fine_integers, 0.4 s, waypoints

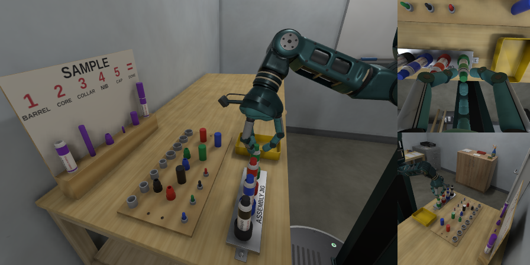R 315 75 112, 0 0 -100, -45 -89 0, 28, tips 0 -22 152, 19 11 152, -20 11 152. Base. Camera 289 520 406, 35 -79 -50, -93 -36 -6
31529,7463,11235,-30549,7289,0,2839,0,-2249,15204,1935,1117,15241,-1962,1133,15229,0,0,0

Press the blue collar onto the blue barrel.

32340,7498,13696,-30575,7167,-3,2811,0,-2268,15199,2024,1111,15240,-1863,1133,15229,7,0,-1
